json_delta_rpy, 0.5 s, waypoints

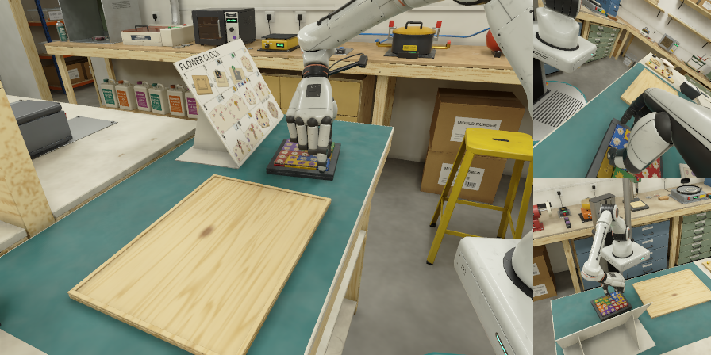R 438 -333 40, -10 2 -99, 14 99 1, 39, tips 22 25 176, 21 108 178, 9 63 102, -14 58 88, -31 56 80. Camera 468 472 424, 13 -87 -48, -99 -13 -3

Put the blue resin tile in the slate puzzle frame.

{"arm": {"position": {"x": 0.0, "y": -0.3, "z": 11.1}, "rotation": {"roll": 0.2, "pitch": 0.0, "yaw": 0.0}, "thumb": {"thumb_x": -0.3, "thumb_y": -0.7, "thumb_z": 0.0}, "index": {"index_x": 0.0, "index_y": 0.1, "index_z": 0.0}, "middle": {"middle_x": 0.0, "middle_y": -0.4, "middle_z": 3.1}, "ring": {"ring_x": 0.1, "ring_y": -0.9, "ring_z": 6.1}, "little": {"little_x": 0.3, "little_y": -0.3, "little_z": 3.8}}}
